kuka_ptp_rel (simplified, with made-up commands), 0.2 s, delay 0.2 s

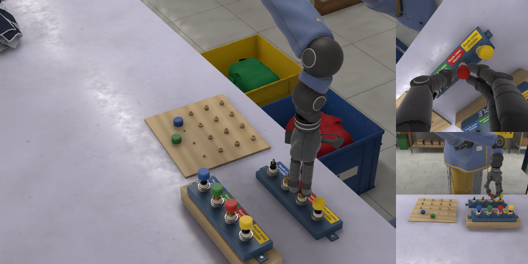R joints -43 125 41 117 -72 19 140, 655 -421 995, 0 1 -100, 100 7 0, 18, tips 0 -20 176, 15 21 178, -15 20 177. Torso joints 626. Base. Camera 1848 -162 2124, -71 -32 -62, -38 92 -4

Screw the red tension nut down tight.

PTP_REL {A1 -0.04, A2 -0.01, A3 -0.01, A4 -0.11, A5 0.00, A6 0.10, A7 2.04}
GRIP(24.3)
SET_thumb({thumb_x 0.0, thumb_y -4.2, thumb_z -0.4})
SET_index({index_x 0.0, index_y 4.3, index_z 0.2})
SET_middle({middle_x 0.0, middle_y 3.8, middle_z 0.2})
